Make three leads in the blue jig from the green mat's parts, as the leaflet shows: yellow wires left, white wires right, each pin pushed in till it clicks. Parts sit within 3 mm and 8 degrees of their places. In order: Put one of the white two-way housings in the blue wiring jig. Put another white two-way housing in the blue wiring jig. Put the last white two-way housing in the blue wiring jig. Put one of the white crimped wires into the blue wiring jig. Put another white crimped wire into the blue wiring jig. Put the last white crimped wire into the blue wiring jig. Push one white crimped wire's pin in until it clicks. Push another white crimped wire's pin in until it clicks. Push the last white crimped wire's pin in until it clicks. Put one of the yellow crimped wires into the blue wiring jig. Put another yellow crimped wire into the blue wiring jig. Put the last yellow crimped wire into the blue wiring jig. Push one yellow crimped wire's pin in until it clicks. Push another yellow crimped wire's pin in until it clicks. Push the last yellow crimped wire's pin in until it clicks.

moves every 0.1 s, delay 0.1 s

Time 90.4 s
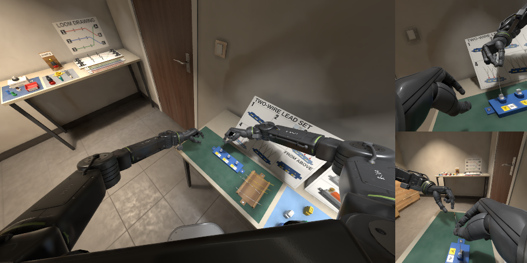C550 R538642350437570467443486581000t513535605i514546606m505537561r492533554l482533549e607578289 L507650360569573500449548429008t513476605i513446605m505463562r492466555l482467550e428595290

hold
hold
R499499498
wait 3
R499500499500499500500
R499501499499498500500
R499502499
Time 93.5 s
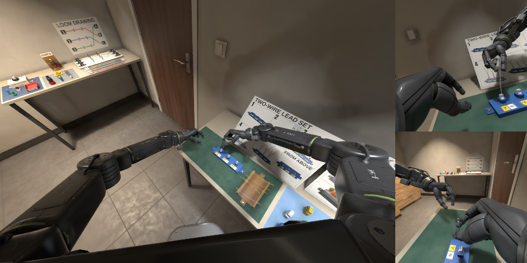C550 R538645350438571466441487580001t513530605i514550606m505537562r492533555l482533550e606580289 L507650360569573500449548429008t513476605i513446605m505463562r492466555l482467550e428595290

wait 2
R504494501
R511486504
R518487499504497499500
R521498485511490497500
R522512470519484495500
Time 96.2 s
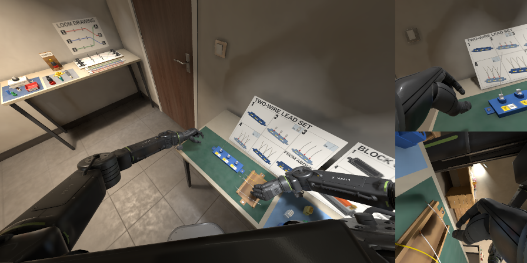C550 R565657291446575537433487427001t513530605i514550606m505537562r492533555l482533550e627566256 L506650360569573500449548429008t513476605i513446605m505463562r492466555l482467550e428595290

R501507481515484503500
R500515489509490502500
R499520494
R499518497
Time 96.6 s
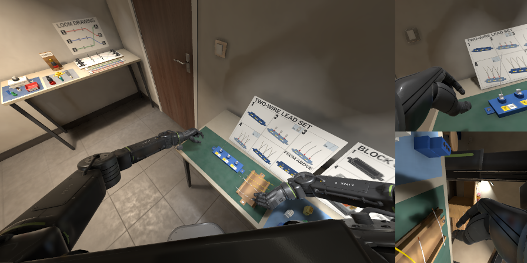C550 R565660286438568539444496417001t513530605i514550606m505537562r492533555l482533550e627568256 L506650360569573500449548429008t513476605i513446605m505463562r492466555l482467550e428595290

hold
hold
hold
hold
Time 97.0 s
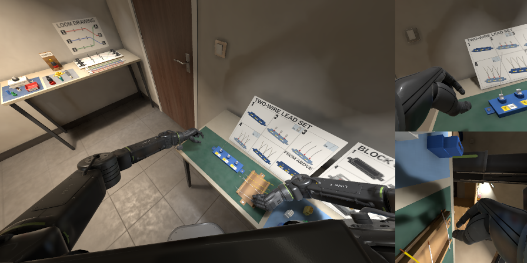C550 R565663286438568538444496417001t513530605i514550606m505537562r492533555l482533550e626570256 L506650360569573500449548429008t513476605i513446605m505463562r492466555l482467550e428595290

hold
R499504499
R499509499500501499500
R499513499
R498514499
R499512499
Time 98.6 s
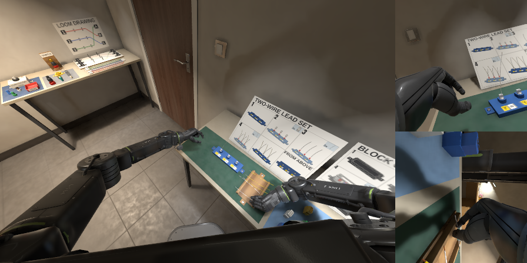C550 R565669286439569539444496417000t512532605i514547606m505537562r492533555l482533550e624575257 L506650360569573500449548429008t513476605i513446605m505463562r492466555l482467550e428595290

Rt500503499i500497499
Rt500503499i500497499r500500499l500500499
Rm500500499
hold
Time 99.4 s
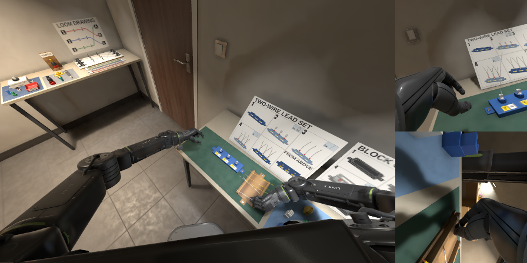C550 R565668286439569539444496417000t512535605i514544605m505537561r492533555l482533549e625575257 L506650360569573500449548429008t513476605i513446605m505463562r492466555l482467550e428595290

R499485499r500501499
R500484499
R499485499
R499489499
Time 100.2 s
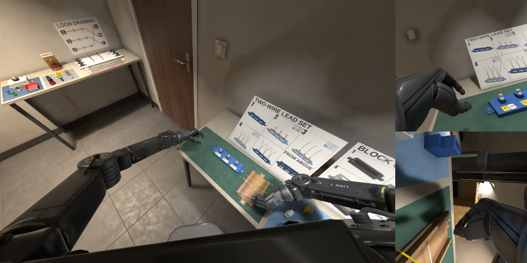C550 R565662286439569539444496417000t512536605i514543605m505537561r492534554l482533549e626570256 L506650360569573500449548429008t513476605i513446605m505463562r492466555l482467550e428595290

R500502499
R500505499
R500509499
R499511499
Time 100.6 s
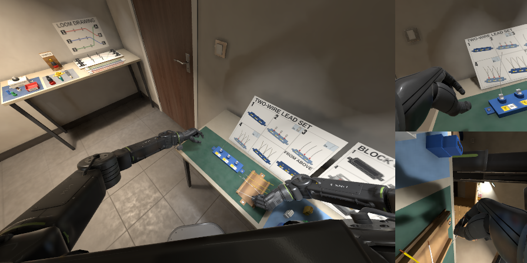C550 R565663286438569539444496417000t512536605i514543605m505537561r492534554l482533549e626570256 L506650360569573500449548429008t513476605i513446605m505463562r492466555l482467550e428595290

R499513499
R499512499
R500510499
R499508499
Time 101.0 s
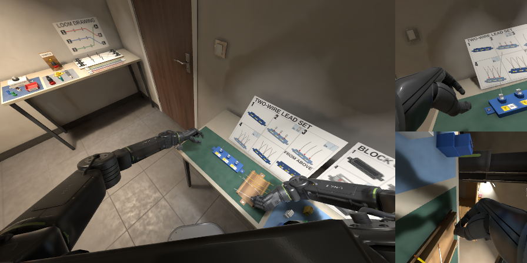C550 R565667286438569539444496417000t512535605i514544605m505537561r492534554l482533549e625573256 L506650360569573500449548429008t513476605i513446605m505463562r492466555l482467550e428595290

hold
hold
hold
hold
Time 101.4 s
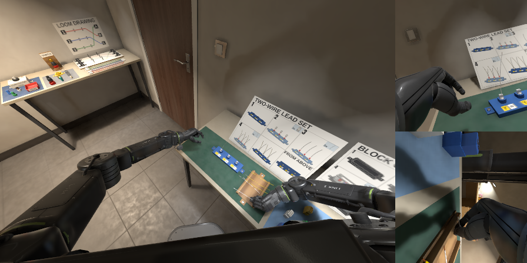C550 R565669286439569539444496417000t512535605i514544606m505537561r492534554l482533549e624575257 L506650360569573500449548429008t513476605i513446605m505463562r492466555l482467550e428595290

hold
Rt500501500i500499500r500500501
Rt501497500i500503500m500500501
Rt501495500i500505500l500500501
Ri500505500r500500501
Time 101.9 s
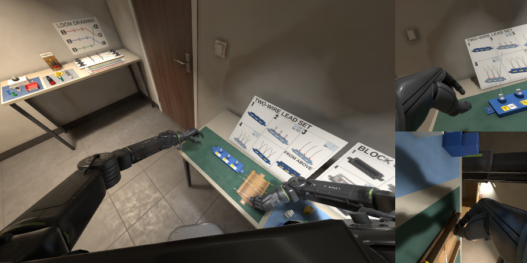C550 R565669286439569539444496417000t512534605i514545606m505537561r492534554l482533549e624575257 L506650360569573500449548429008t513476605i513446605m505463562r492466555l482467550e428595290

Rt500497500i499505500m500500501
Ri499504500
Ri499504500
Ri500504500
Ri500504500
Ri500504500
Ri499504500
Ri499504500
Ri499504500
Ri500504500
Ri500504500
Ri500504500
Ri499504500
Ri499504500
Ri499504500
Ri500504500
Ri500504500
Ri500504500
Ri499504500
Ri499504500
Ri499504500
Ri500504500
Ri500504500
Ri500504500
Ri499504500
Ri499504500
Ri499504500
Ri500504500
Ri500504500
Ri500504500
Ri499504500
Ri499504500
Ri499504500
Ri500504500
Ri500504500
Ri500504500
Ri499504500
Ri499504500
Ri499504500
Ri500504500
Ri500504500
Ri500504500
Ri499504500
Ri499504500
Ri499504500
Ri500504500
Ri500504500
Ri500504500
Ri499504500
Ri499504500
Ri499504500
Ri500504500
Ri500504500
Ri500504500
Ri499504500
Ri499504500
Ri499504500
Ri500504500
Ri500504500
Ri500504500
Ri499504500
Ri499504500
Ri499504500
Ri500504500
Ri500504500
Ri500504500
Ri499504500
Ri499504500
Ri499504500
Ri500504500
Ri500504500
Ri500504500
Ri499504500
Ri499504500
Ri499504500
Ri500504500
Ri500504500
Ri500504500
Ri499504500
Ri499504500
Ri499504500
Ri500504500
Ri500504500
Ri500504500
Ri499504500
Ri499504500
Ri499504500
Ri500504500
Ri500504500
Ri500504500
Ri499504500
Ri499504500
Ri499504500
Ri500504500
Ri500504500
Ri500504500
Ri499504500
Ri499504500
Ri499504500
Ri500504500
Ri500504500
Ri500504500
Ri499504500
Ri499504500
Ri499504500
Ri500504500
Ri500504500
Ri500504500
Ri499504500
Ri499504500
Ri499504500
Ri500504500
Ri500504500
Ri500504500
Ri499504500
Ri499504500
Ri499504500
Ri500504500
Ri500504500
Ri500504500
Rt500501500i499503500
Rt500497499i499507499
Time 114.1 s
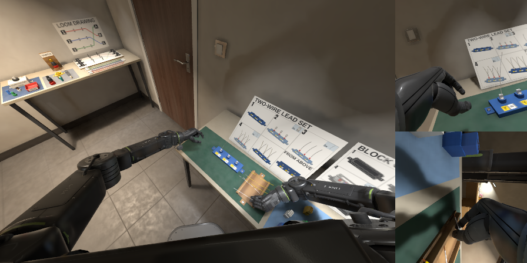C550 R565669286439569539444496417000t513530605i514545606m505537562r492534555l482533550e624575257 L506650360569573500449548429008t513476605i513446605m505463562r492466555l482467550e428595290

hold
Rt500497500
hold
hold
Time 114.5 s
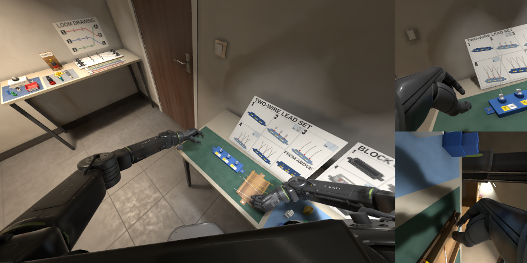C550 R565669286439569539444496417005t512527605i513552605m506537563r492534555l482533550e624575257 L506650360569573500449548429008t513476605i513446605m505463562r492466555l482467550e428595290

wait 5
R499498499
R499497498
R498496497
R498496496
R498497496
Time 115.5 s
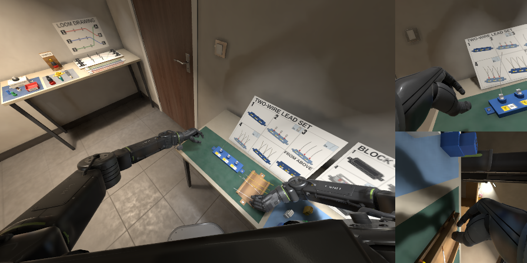C550 R565668286439569539444496417005t512527605i513552605m506537563r492534555l482533550e625574256 L506650360569573500449548429008t513476605i513446605m505463562r492466555l482467550e428595290

R498499496
hold
R497500497
R497500497
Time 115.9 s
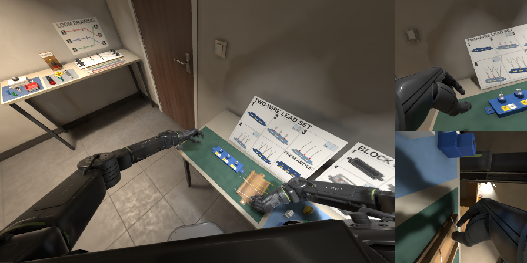C550 R565668285439569539444496417005t512527605i513552605m506537563r492534555l482533550e625574256 L506650360569573500449548429008t513476605i513446605m505463562r492466555l482467550e428595290

R497501496
hold
R498501497
hold
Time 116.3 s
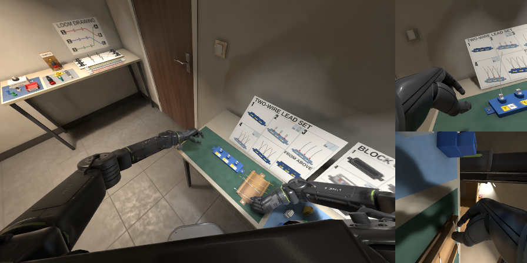C550 R564669284439569539444496417005t512527605i513552605m506537563r492534555l482533550e625575256 L506650360569573500449548429008t513476605i513446605m505463562r492466555l482467550e428595290

hold
hold
R500499500500499501500
R500499502499498502500
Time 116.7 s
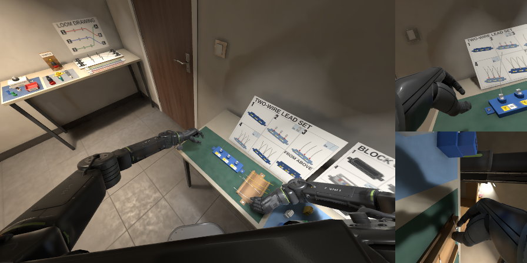C550 R564669284438569539444496417005t512527605i513552605m506537563r492534555l482533550e625575256 L506650360569573500449548429008t513476605i513446605m505463562r492466555l482467550e428595290

R501499504498497502500
R501500504498497502500
hold
hold
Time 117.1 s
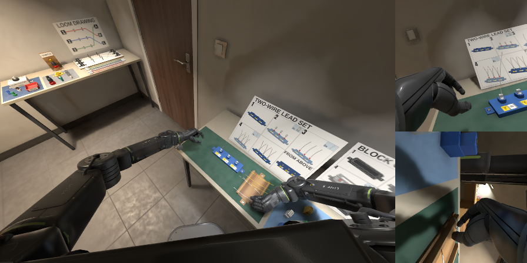C550 R564669285436568536446493416005t512527605i513552605m506537563r492534555l482533550e624576257 L506650360569573500449548429008t513476605i513446605m505463562r492466555l482467550e428595290

hold
hold
Rt500504500i500499501
Rt500506500i500496501
R500499500t500506500i500495500
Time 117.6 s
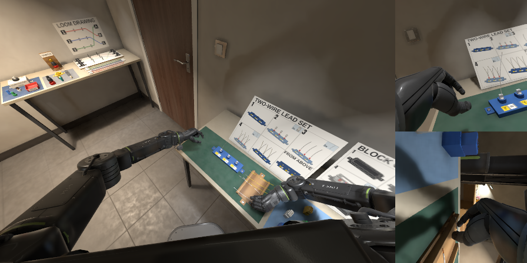C550 R564669286435568535447493416003t513529605i513552606m506537563r492534555l482533550e624576257 L506650360569573500449548429008t513476605i513446605m505463562r492466555l482467550e428595290

Rt500506500i501493500
Rt500505500i501493499
Rt500502499i500497499
Rt500503499i500497499m500500499l500500499
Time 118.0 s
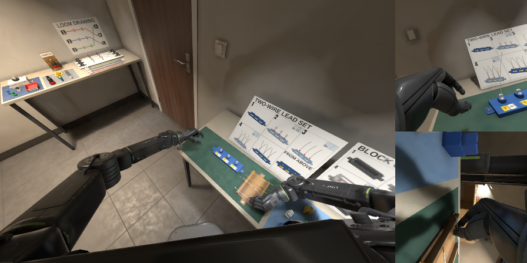C550 R564669286435568535447493416000t512534605i514545606m506537563r492534555l482533550e624576257 L506650360569573500449548429008t513476605i513446605m505463562r492466555l482467550e428595290

Ri500498499r500500499
hold
Rm500500499
hold
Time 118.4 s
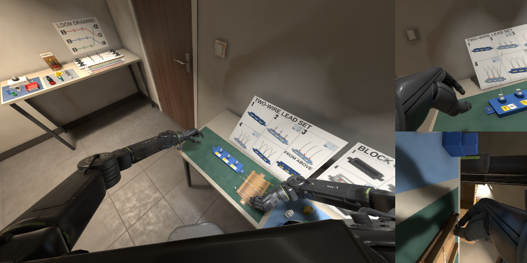C550 R564669286435568535447493416000t512535605i514546606m506537561r492534554l482533549e624576257 L506650360569573500449548429008t513476605i513446605m505463562r492466555l482467550e428595290

R499499499
R499497499
R499493499
R499489499
R499485499
R499484499
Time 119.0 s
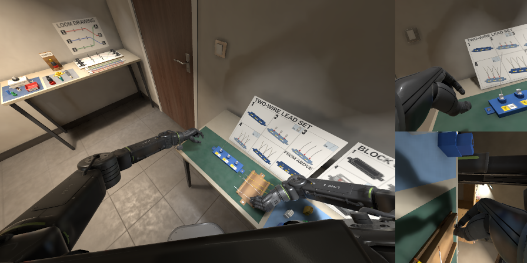C550 R564667286436568535447493416000t512535605i514546606m506537561r492534554l482533549e624575257 L506650360569573500449548429008t513476605i513446605m505463562r492466555l482467550e428595290

R499484499
R499489499
hold
hold
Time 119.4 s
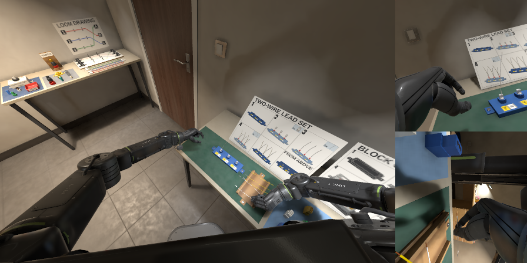C550 R564662286436568535447493416000t512535605i514546606m506537561r492534554l482533549e626571256 L506650360569573500449548429008t513476605i513446605m505463562r492466555l482467550e428595290

hold
R499499499
hold
R498498499499501500500
R496494502495503500500
R491488504490507501500
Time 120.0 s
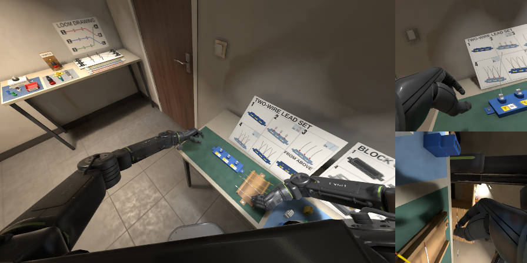C550 R564662286436568535446492416000t512535605i514546606m506537561r492534554l482533549e626571256 L506650360569573500449548429008t513476605i513446605m505463562r492466555l482467550e428595290

R485479508483512501500
R480472511477517501500
R477468514473520501500
R476466516471522502500
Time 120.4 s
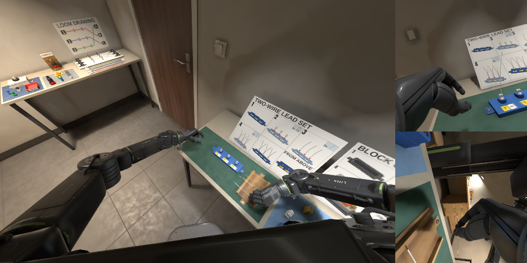C550 R559655289440574530434475429000t512535605i514546606m506537561r492534554l482533549e626569257 L506650360569573500449548429008t513476605i513446605m505463562r492466555l482467550e428595290

R477467517470522502500
R478468519470523503500
R481471522470523502500
R483473525470523502500
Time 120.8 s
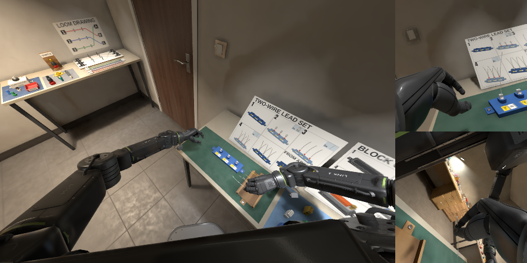C550 R553645295445581518421455458000t512535605i514546606m506537561r492534554l482533549e626567258 L506650360569573500449548429008t513476605i513446605m505463562r492466555l482467550e428595290

R486476527470522502500
R489479529470522503500
R491481531470523503500
R493483534470523502500
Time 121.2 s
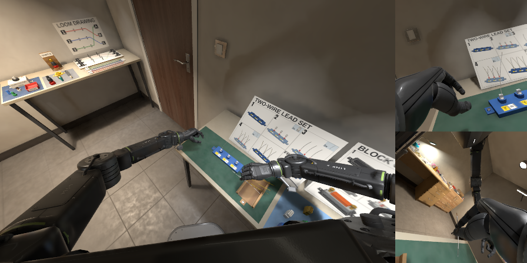C550 R550639302446584506416446489000t512535605i514546606m506537561r492534554l482533549e626567259 L506650360569573500449548429008t513476605i513446605m505463562r492466555l482467550e428595290

R496485536470523502500
R498488539470523502500
R501491541470523502500e494505516
R504494543470523502500
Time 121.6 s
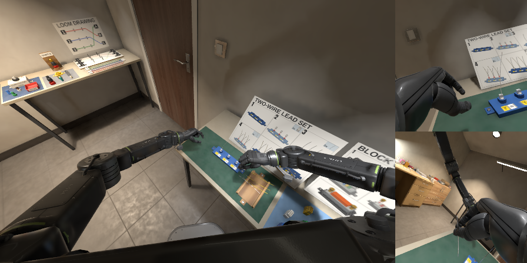C550 R549635315443582490420448532000t512535605i514546606m506537561r492534554l482533549e624569263 L506650360569573500449548429008t513476605i513446605m505463562r492466555l482467550e428595290

R506496545470523502500
R508497545471522502500
R508498543473521501500
R506499539476518501500
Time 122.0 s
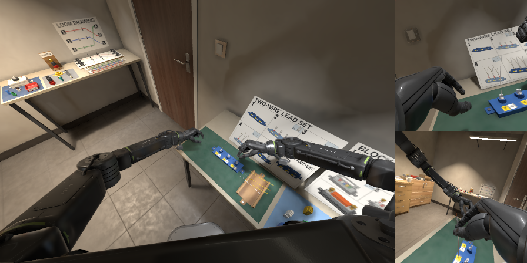C550 R550634327438576480431460560000t512535605i514546606m506537561r492534554l482533549e623570267 L506650360569573500449548429008t513476605i513446605m505463562r492466555l482467550e428595290

R500503533482514500500
R494507527488510500500
R490509521
R490509515
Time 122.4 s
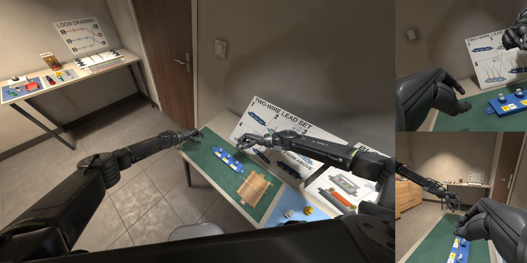C550 R551635337434571475441473576000t512535605i514546606m506537561r492534554l482533549e620573273 L506650360569573500449548429008t513476605i513446605m505463562r492466555l482467550e428595290

R492507508
R495504503
hold
hold
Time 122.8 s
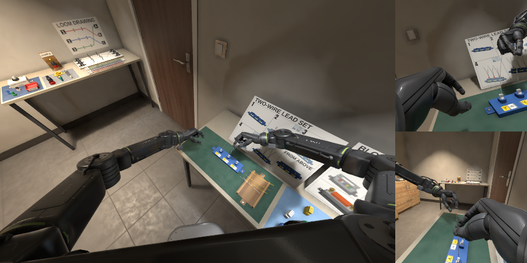C550 R549637340434571475442474578000t512535605i514546606m506537561r492534554l482533549e617575276 L507650360569573500449548429008t513476605i513446605m505463562r492466555l482467550e428595290

hold
R498502499
R498504500
R498506500499499501500
R498507500
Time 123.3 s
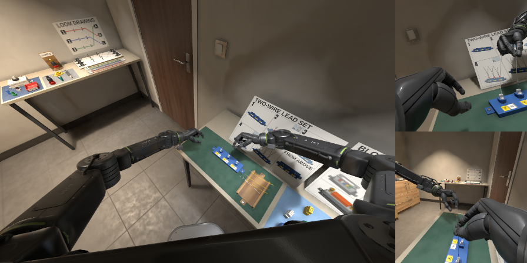C550 R548638340434571475442474578000t512535605i514546606m506537561r492534554l482533549e616576277 L506650360569573500449548429008t513476605i513446605m505463562r492466555l482467550e428595290

R498506499
R498505499
hold
hold
